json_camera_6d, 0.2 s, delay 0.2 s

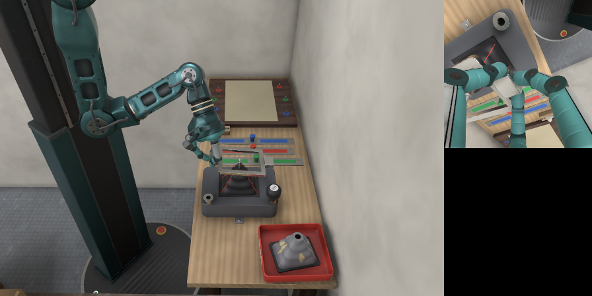R -41 27 1022, 1 74 68, -52 -58 63, 19, tips 0 -25 151, 1 1 149, -24 14 151. Base. Camera 883, -1 -74 -67
{"arm": {"position": [-0.041, 0.027, 1.022], "rotation": [-0.857, 0.352, -0.377, -0.516, -0.577, 0.633], "gripper": 0.019, "thumb": [0.000, -0.025, 0.151], "index": [0.001, 0.001, 0.149], "middle": [-0.024, 0.014, 0.151]}, "base": [0.000, 0.000, 0.000]}

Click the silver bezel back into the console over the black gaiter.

{"arm": {"position": [-0.040, 0.077, 1.066], "rotation": [-0.871, 0.336, -0.358, -0.491, -0.581, 0.649], "gripper": 0.031, "thumb": [0.000, 0.012, 0.127], "index": [-0.032, -0.017, 0.114], "middle": [0.019, -0.011, 0.115]}, "base": [0.000, 0.000, 0.000]}
